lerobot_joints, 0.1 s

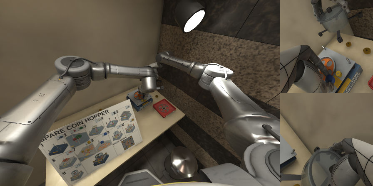R joints 71 45 -64 64 93 -52 -18, 827 -234 162, 0 0 -100, 70 72 0, 104, tips 9 -12 130, 26 114 132, 7 111 136, -11 112 131. L joints 93 14 -90 76 -123 74 -83, 624 -133 121, 0 1 -100, -99 -11 0, 7, tips 16 -35 134, 17 -68 136, 7 -49 68, -11 -47 60. Torso joints 768. Base. Head -10 44. Camera 139 -16 650, 71 -12 -70, -17 -99 0
{"right_j1.pos": 71.0, "right_j2.pos": 45.3, "right_j3.pos": -64.3, "right_j4.pos": 64.4, "right_j5.pos": 92.9, "right_j6.pos": -52.1, "right_j7.pos": -18.0, "right_grip.pos": 100, "right_thumb_x.pos": 8.7, "right_thumb_y.pos": -12.2, "right_thumb_z.pos": 130.3, "right_index_x.pos": 26.0, "right_index_y.pos": 114.4, "right_index_z.pos": 131.9, "right_middle_x.pos": 7.3, "right_middle_y.pos": 111.0, "right_middle_z.pos": 136.2, "right_ring_x.pos": -11.2, "right_ring_y.pos": 112.3, "right_ring_z.pos": 131.4, "left_j1.pos": 92.8, "left_j2.pos": 13.8, "left_j3.pos": -90.2, "left_j4.pos": 76.3, "left_j5.pos": -122.6, "left_j6.pos": 74.4, "left_j7.pos": -83.2, "left_grip.pos": 7, "left_thumb_x.pos": 16.0, "left_thumb_y.pos": -34.8, "left_thumb_z.pos": 133.9, "left_index_x.pos": 16.6, "left_index_y.pos": -68.0, "left_index_z.pos": 135.6, "left_middle_x.pos": 7.3, "left_middle_y.pos": -48.5, "left_middle_z.pos": 67.7, "left_ring_x.pos": -10.6, "left_ring_y.pos": -46.8, "left_ring_z.pos": 60.3, "t1.pos": 767.5, "forward.pos": 0.0, "left.pos": 0.0, "turn_left.pos": 0.0, "pan.pos": -9.6, "tilt.pos": 44.0}

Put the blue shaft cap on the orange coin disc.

{"right_j1.pos": 71.0, "right_j2.pos": 45.4, "right_j3.pos": -64.3, "right_j4.pos": 64.5, "right_j5.pos": 92.9, "right_j6.pos": -52.1, "right_j7.pos": -18.0, "right_grip.pos": 91, "right_thumb_x.pos": 2.6, "right_thumb_y.pos": -2.3, "right_thumb_z.pos": 131.3, "right_index_x.pos": 25.4, "right_index_y.pos": 102.6, "right_index_z.pos": 135.7, "right_middle_x.pos": 7.5, "right_middle_y.pos": 99.9, "right_middle_z.pos": 137.3, "right_ring_x.pos": -11.0, "right_ring_y.pos": 111.8, "right_ring_z.pos": 131.5, "left_j1.pos": 91.5, "left_j2.pos": 16.9, "left_j3.pos": -90.0, "left_j4.pos": 71.3, "left_j5.pos": -121.5, "left_j6.pos": 67.3, "left_j7.pos": -93.4, "left_grip.pos": 0, "left_thumb_x.pos": 16.1, "left_thumb_y.pos": -43.2, "left_thumb_z.pos": 131.8, "left_index_x.pos": 17.6, "left_index_y.pos": -58.0, "left_index_z.pos": 132.6, "left_middle_x.pos": 7.2, "left_middle_y.pos": -47.9, "left_middle_z.pos": 68.6, "left_ring_x.pos": -10.6, "left_ring_y.pos": -47.0, "left_ring_z.pos": 60.3, "t1.pos": 767.5, "forward.pos": 0.0, "left.pos": 0.1, "turn_left.pos": 0.0, "pan.pos": -9.7, "tilt.pos": 44.1}
